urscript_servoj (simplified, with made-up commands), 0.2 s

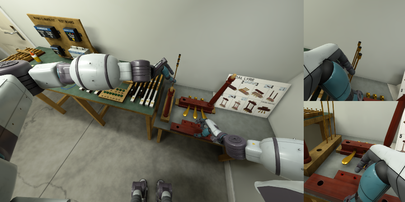R joints 58 82 -99 128 -24 -37 137, 433 -305 97, 18 44 -88, 96 -26 6, 47, tips 22 12 153, 22 104 155, 9 54 93. L joints 92 40 -90 123 27 -52 123, 639 -104 389, 8 -73 -68, -100 -9 -3, 30, tips 21 -23 153, 22 -92 155, 9 -54 93. Torso joints 525. Base. Camera 155 3 790, 59 2 -81, 3 -100 0
right: servoj([1.0183, 1.4358, -1.7277, 2.2360, -0.4143, -0.6473, 2.3860])
right: rq_move(154)
right: set_thumb([0.022, 0.012, 0.153])
right: set_index([0.022, 0.104, 0.155])
right: set_middle([0.009, 0.054, 0.093])
left: servoj([1.6126, 0.7050, -1.5698, 2.1476, 0.4675, -0.9002, 2.1428])
left: rq_move(192)
left: set_thumb([0.021, -0.023, 0.153])
left: set_index([0.022, -0.092, 0.155])
left: set_middle([0.009, -0.054, 0.093])
set_torso([0.525])
set_base([0.000, 0.000, 0.0000])

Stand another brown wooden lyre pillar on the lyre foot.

right: servoj([1.0190, 1.4363, -1.7274, 2.2369, -0.4132, -0.6481, 2.3847])
right: set_thumb([0.022, 0.011, 0.153])
left: servoj([1.5991, 0.8232, -1.6003, 2.1857, 0.4975, -0.7682, 2.0616])
left: rq_move(191)
left: set_thumb([0.022, -0.023, 0.153])
left: set_middle([0.009, -0.055, 0.092])
set_base([0.000, 0.000, -0.0001])
